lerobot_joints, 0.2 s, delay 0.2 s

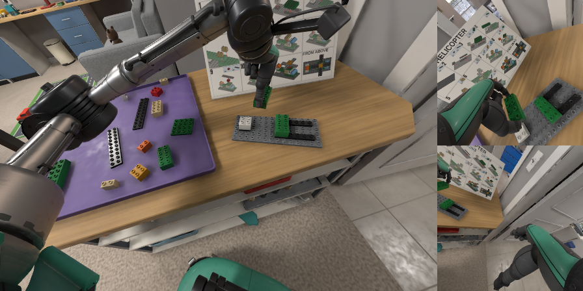R joints 93 86 -17 131 -80 106 -136, 390 -303 278, 0 0 -100, 100 -1 0, 96, tips 15 -12 123, 21 106 124, 4 106 125, -13 107 122, -28 104 102. L joints 98 38 -64 112 53 -94 61, 580 76 99, -1 1 -100, -100 6 1, 38, tips 15 -10 124, 14 -82 125, 6 -45 63, -10 -43 56, -22 -42 51. Torso joints 88. Base. Camera 233 32 347, 53 30 -79, 34 -93 -13
{"right_j1.pos": 92.9, "right_j2.pos": 86.2, "right_j3.pos": -16.7, "right_j4.pos": 130.5, "right_j5.pos": -80.3, "right_j6.pos": 106.3, "right_j7.pos": -135.9, "right_grip.pos": 100, "right_thumb_x.pos": 15.0, "right_thumb_y.pos": -12.0, "right_thumb_z.pos": 123.1, "right_index_x.pos": 21.1, "right_index_y.pos": 105.7, "right_index_z.pos": 124.2, "right_middle_x.pos": 3.9, "right_middle_y.pos": 106.3, "right_middle_z.pos": 125.3, "right_ring_x.pos": -12.5, "right_ring_y.pos": 106.7, "right_ring_z.pos": 121.6, "right_little_x.pos": -28.2, "right_little_y.pos": 104.4, "right_little_z.pos": 102.2, "left_j1.pos": 97.5, "left_j2.pos": 37.9, "left_j3.pos": -64.4, "left_j4.pos": 112.5, "left_j5.pos": 53.1, "left_j6.pos": -94.2, "left_j7.pos": 61.1, "left_grip.pos": 40, "left_thumb_x.pos": 14.6, "left_thumb_y.pos": -10.4, "left_thumb_z.pos": 124.5, "left_index_x.pos": 14.1, "left_index_y.pos": -82.0, "left_index_z.pos": 125.2, "left_middle_x.pos": 6.0, "left_middle_y.pos": -44.9, "left_middle_z.pos": 63.0, "left_ring_x.pos": -9.8, "left_ring_y.pos": -42.7, "left_ring_z.pos": 56.1, "left_little_x.pos": -21.9, "left_little_y.pos": -41.5, "left_little_z.pos": 51.2, "t1.pos": 87.8, "forward.pos": 0.0, "left.pos": 0.0, "turn_left.pos": 0.0}

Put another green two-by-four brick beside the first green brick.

{"right_j1.pos": 92.5, "right_j2.pos": 86.6, "right_j3.pos": -16.7, "right_j4.pos": 130.6, "right_j5.pos": -80.3, "right_j6.pos": 105.9, "right_j7.pos": -136.0, "right_grip.pos": 100, "right_thumb_x.pos": 14.9, "right_thumb_y.pos": -12.0, "right_thumb_z.pos": 123.1, "right_index_x.pos": 21.1, "right_index_y.pos": 105.6, "right_index_z.pos": 124.3, "right_middle_x.pos": 3.9, "right_middle_y.pos": 106.3, "right_middle_z.pos": 125.3, "right_ring_x.pos": -12.6, "right_ring_y.pos": 106.7, "right_ring_z.pos": 121.6, "right_little_x.pos": -28.2, "right_little_y.pos": 104.3, "right_little_z.pos": 102.2, "left_j1.pos": 99.8, "left_j2.pos": 22.3, "left_j3.pos": -69.1, "left_j4.pos": 106.6, "left_j5.pos": 47.2, "left_j6.pos": -102.9, "left_j7.pos": 75.7, "left_grip.pos": 24, "left_thumb_x.pos": 17.9, "left_thumb_y.pos": -49.7, "left_thumb_z.pos": 114.3, "left_index_x.pos": 19.3, "left_index_y.pos": -43.2, "left_index_z.pos": 114.4, "left_middle_x.pos": 6.0, "left_middle_y.pos": -45.0, "left_middle_z.pos": 63.0, "left_ring_x.pos": -10.0, "left_ring_y.pos": -42.1, "left_ring_z.pos": 56.1, "left_little_x.pos": -21.2, "left_little_y.pos": -40.7, "left_little_z.pos": 51.9, "t1.pos": 88.8, "forward.pos": 0.1, "left.pos": 0.0, "turn_left.pos": 0.0}
